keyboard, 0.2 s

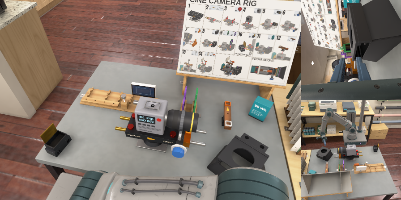R 276 684 298, -1 11 99, 3 99 -11, 24. Base. Camera 795, -2 71 71, 100 2 0

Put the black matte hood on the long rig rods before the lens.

> d1 f10 s3 i4 e3 j1
